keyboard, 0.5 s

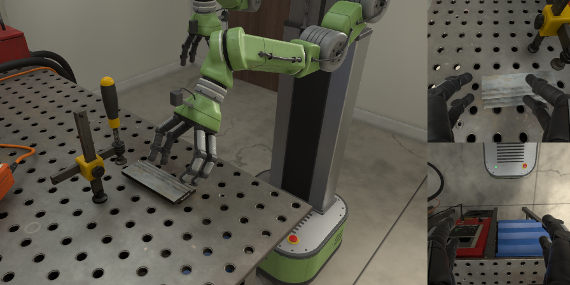R -25 369 970, 0 100 0, 74 0 -68, 126, tips 18 -74 147, 18 74 147, -18 74 147, -18 -74 147. L -80 424 570, -44 78 -45, -71 1 71, 79, tips 18 48 147, 18 -48 146, -18 -48 147, -18 48 147. Camera 488, 0 54 84, 100 1 0

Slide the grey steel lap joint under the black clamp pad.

L> d10 f30 w12 i1 e8
